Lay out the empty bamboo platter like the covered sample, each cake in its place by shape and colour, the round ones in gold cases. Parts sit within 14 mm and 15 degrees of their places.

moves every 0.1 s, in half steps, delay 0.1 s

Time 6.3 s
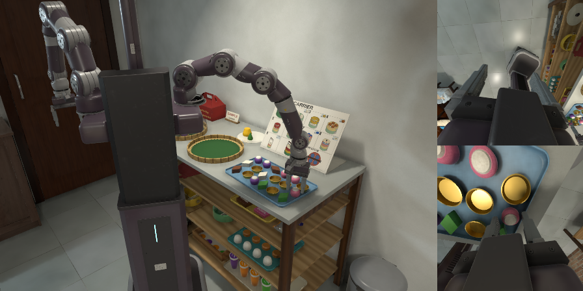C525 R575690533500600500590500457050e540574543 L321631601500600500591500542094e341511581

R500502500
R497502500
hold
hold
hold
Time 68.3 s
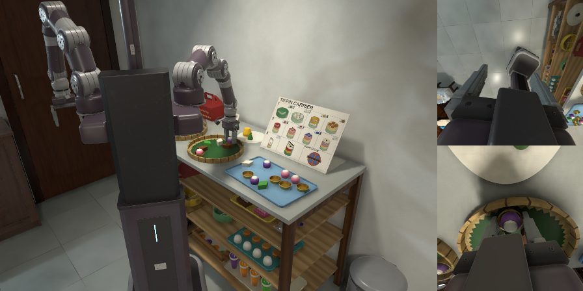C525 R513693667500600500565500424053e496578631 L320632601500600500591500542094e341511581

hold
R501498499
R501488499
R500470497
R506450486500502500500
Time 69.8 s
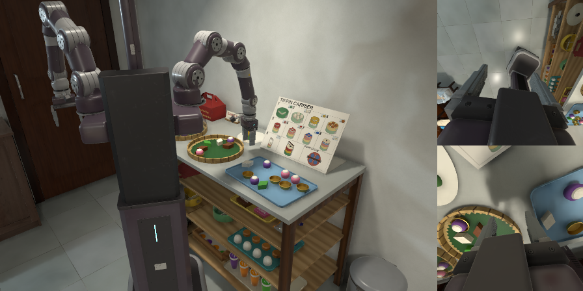C525 R538678627500600501534501406050e517557608 L321632601500600500591500542094e341511581

R561500400499530499500
R561500400499530499500
R561500400500528500500
R559498399500526500500
R562498399499526499500
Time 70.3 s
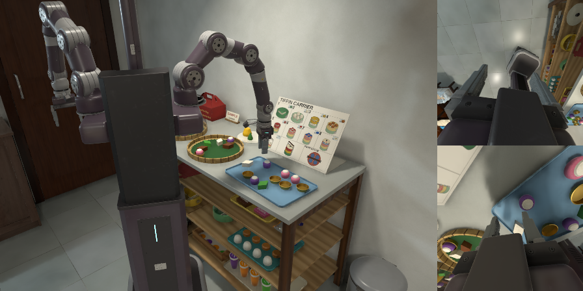C525 R553678601499600501510501401050e528556590 L321632601500600500591500542094e341511581

R562500399497526500500
R561504400497524500500
R559508405499520499500
R553514410499516499500
R542518428499514499500
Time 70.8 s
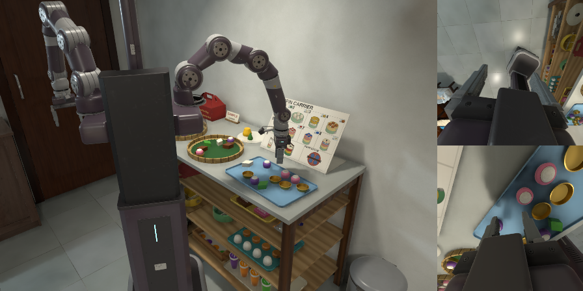C525 R568680577499600501491501400050e536561573 L321632601500600500591500542094e341511581

R527522453
R514520476499504499500
R505510490
hold
hold
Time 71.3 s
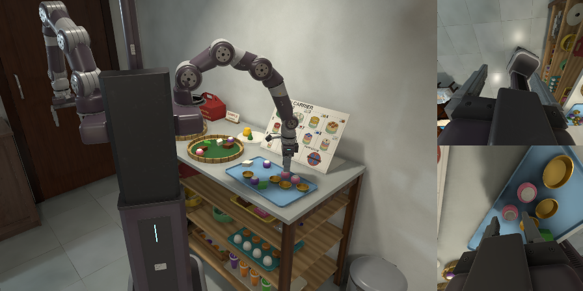C525 R572684571500600500487500401050e538566568 L321632601500600500591500542094e341511581

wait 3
R499498501
hold
R497498500
hold
hold
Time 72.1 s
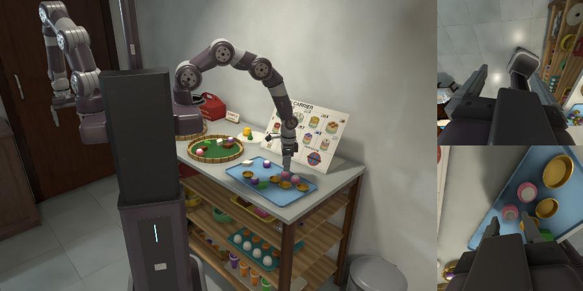C525 R572684571500600500487500401050e538565568 L321632601500600500591500542094e341511581

R497510500
R497522500
R497530500
R497530500
R499524499
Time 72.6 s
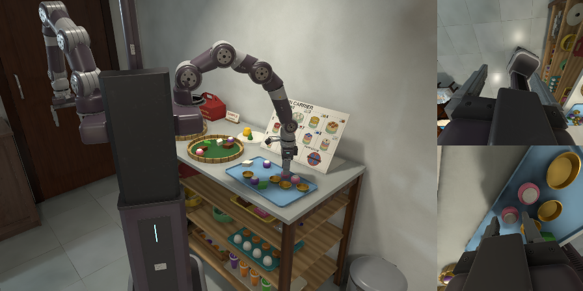C525 R572689571500600500487500401050e538571569 L321632601500600500591500542094e341511581

R499514499500500500485
hold
R497502500
hold
hold
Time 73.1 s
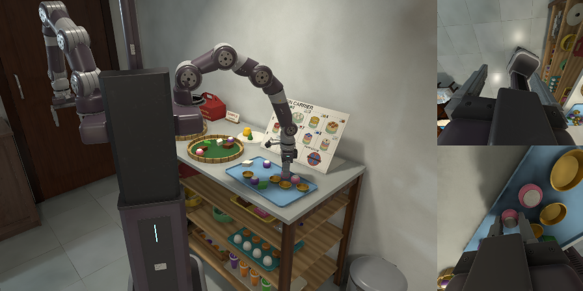C525 R572692571500600500487500401036e538573569 L321632601500600500591500542094e341511581

R500498500
hold
R499488499
R499476499
R499456496500502500500
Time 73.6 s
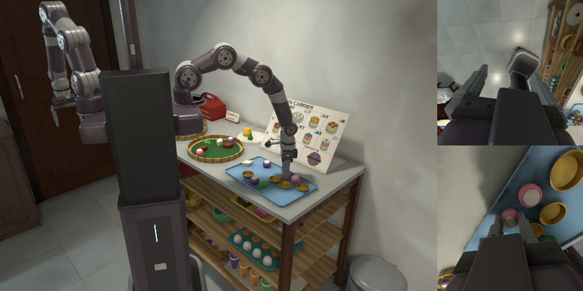C525 R572689571500600500487500401036e538571569 L321632601500600500591500542094e341511581

R496440487500506500500
R489446453500514500500
R482464421500522500500
R481486409500524500500
R483500417500522500500
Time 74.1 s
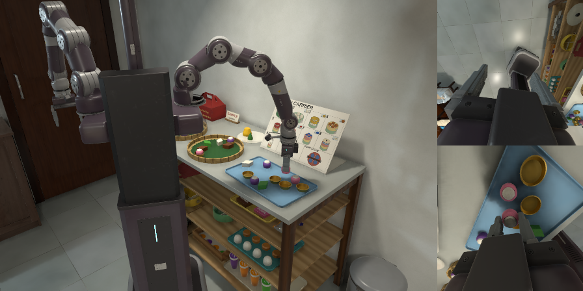C525 R569679557500600501474501404036e536560559 L321632601500600500591500542094e341511581

R488508440499516501500
R492510464499508501500
R496506484
hold
hold
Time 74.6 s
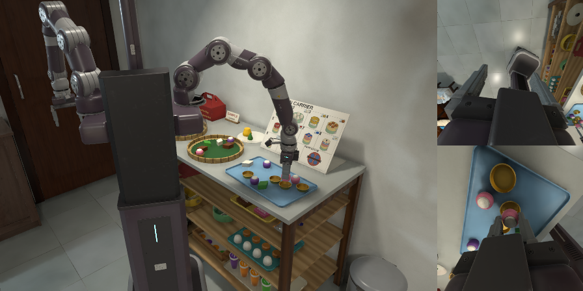C525 R568681548500600500467500406036e536562553 L321631601500600500591500542094e341511581

hold
hold
hold
R500512500
R501526499500502500500
R499538499
